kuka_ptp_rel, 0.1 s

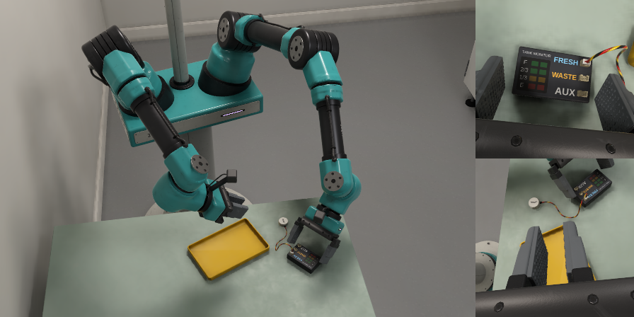R joints -6 49 72 40 58 78, 730 -68 183, 7 80 -59, 100 -8 0, 20. L joints -2 62 66 42 36 85, 811 93 35, 36 -67 -65, -88 -47 0, 94. Camera 1672 -392 1312, -68 24 -69, 35 93 -3

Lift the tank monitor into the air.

L: PTP_REL {A1 -0.01, A2 0.23, A3 -0.13, A4 0.10, A5 -0.08, A6 -0.12}
